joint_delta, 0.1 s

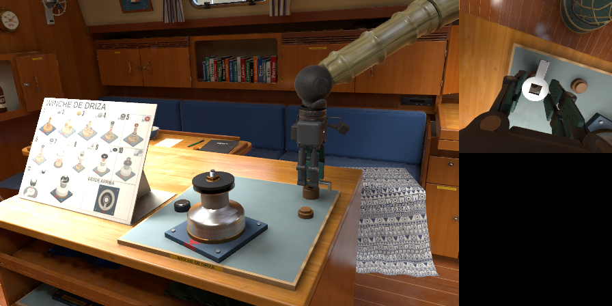R joints 121 52 43 107 -78 -64 -138, 710 -336 71, 0 1 -100, -5 100 1, 46. Torso joints 667. Base. Camera 446 522 435, 48 -82 -32, -87 -49 -5

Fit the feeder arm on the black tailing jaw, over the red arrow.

R508472514490525489589492 B500500500
